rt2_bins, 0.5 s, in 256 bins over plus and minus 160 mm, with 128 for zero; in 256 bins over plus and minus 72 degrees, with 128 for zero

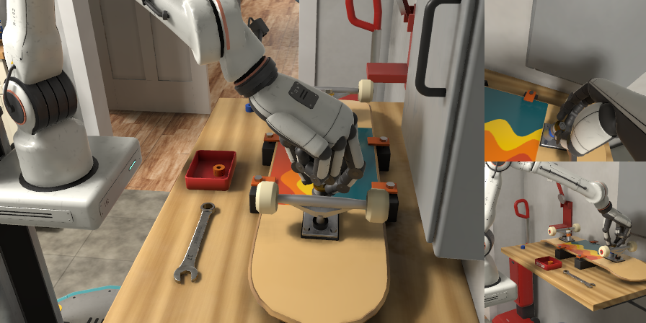R 640 -197 140, 5 20 -98, 97 -25 0, 20, tips 21 46 176, 34 87 178, 9 87 178, -14 58 85, -31 57 77. Base. Camera 647 -903 573, -16 85 -50, 99 16 -4

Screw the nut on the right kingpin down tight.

0 129 127 129 124 116 183 218 128 128 128 128 128 128 128 128 128 128 126 132 128 129 131 128 128 128
